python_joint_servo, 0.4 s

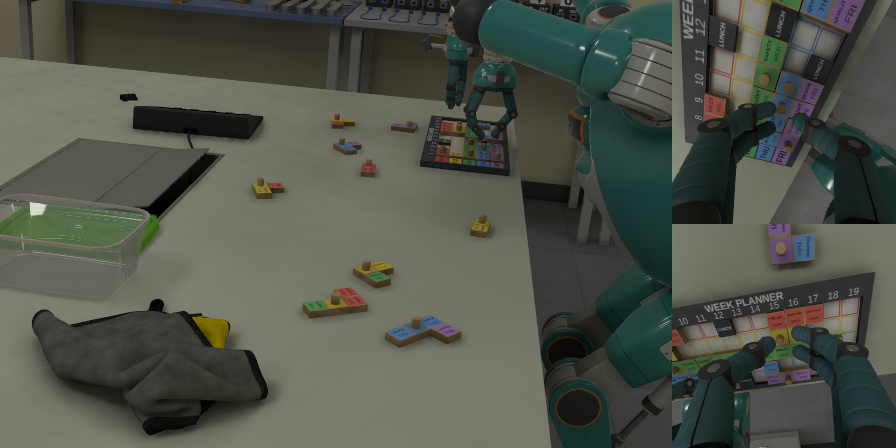R joints 112 113 -83 124 102 -81 132, 400 -393 87, 0 -1 -100, -10 -99 1, 16, tips 0 -17 146, 12 16 147, -12 16 147. L joints 136 -1 -81 76 -80 83 -60, 316 -245 62, 1 0 -100, -96 -27 -1, 16, tips 0 17 145, 12 -16 146, -12 -16 146. Torso joints 332. Base. Camera 355 1633 539, 13 -92 -36, -98 -17 7
right.servo_j([1.962, 1.964, -1.454, 2.167, 1.780, -1.408, 2.311])
right.gripper.move(0.016)
right.move_thumb(0.000, -0.017, 0.146)
right.move_index(0.012, 0.016, 0.147)
right.move_middle(-0.012, 0.016, 0.147)
left.servo_j([2.367, -0.012, -1.418, 1.324, -1.398, 1.450, -1.041])
left.gripper.move(0.016)
left.move_thumb(0.000, 0.017, 0.145)
left.move_index(0.012, -0.016, 0.146)
left.move_middle(-0.012, -0.016, 0.146)
torso.move(0.332)
base.move(0.000, 0.000, 0.000)

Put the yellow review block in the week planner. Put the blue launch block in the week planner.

right.servo_j([1.962, 1.928, -1.441, 2.183, 1.783, -1.410, 2.331])
right.gripper.move(0.017)
right.move_thumb(0.000, -0.018, 0.146)
right.move_middle(-0.012, 0.017, 0.147)
left.servo_j([2.335, 0.234, -1.423, 1.605, -1.398, 1.447, -0.866])
